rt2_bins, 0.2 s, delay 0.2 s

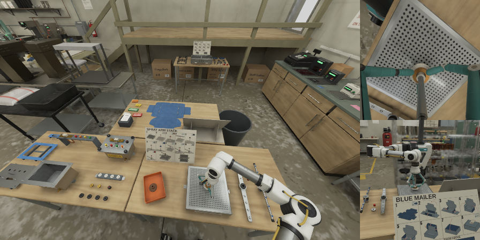R 487 -149 65, 0 0 -100, 99 11 0, 33, tips 0 -23 167, 20 12 167, -20 12 167. Base. Camera 172 3 981, 72 9 -68, 13 -99 0

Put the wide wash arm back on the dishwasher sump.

0 128 128 154 128 128 128 206 128 128 128 128 128 128 128 128 128 128 128 128
